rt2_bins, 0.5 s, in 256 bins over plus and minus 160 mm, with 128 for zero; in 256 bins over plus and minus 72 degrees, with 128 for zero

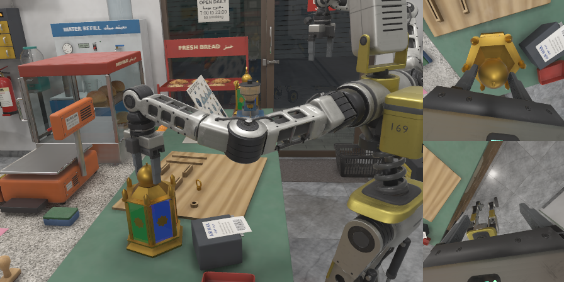R 388 -217 416, 0 0 -100, 0 -100 0, 110. L 337 631 201, 0 0 -100, -99 -10 0, 67. Base. Camera -444 1040 603, 73 -59 -34, -64 -76 -5

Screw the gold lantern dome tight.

0 128 128 128 128 128 128 0 128 128 128 128 127 222 99 128 128 128
